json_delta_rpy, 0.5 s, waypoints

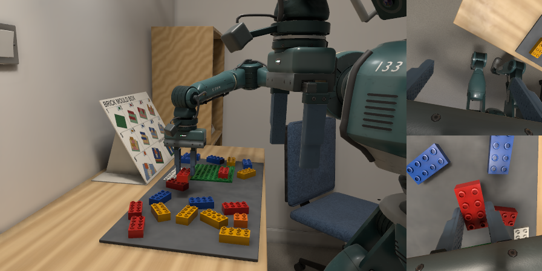R 475 -262 82, -1 0 -100, 96 -26 0, 30. L 350 226 271, 0 0 -100, 0 -100 0, 110. Base. Camera 499 632 368, -8 -98 -20, -100 8 2

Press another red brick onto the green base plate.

{"right": {"position": {"x": -30.3, "y": -129.6, "z": -16.1}, "rotation": {"roll": -0.1, "pitch": 0.5, "yaw": 1.4}, "grip": 0.00}, "left": {"position": {"x": -0.1, "y": -0.2, "z": 0.1}}, "base": {"forward": -0.1, "left": -0.1, "turn_left": 0.0}}
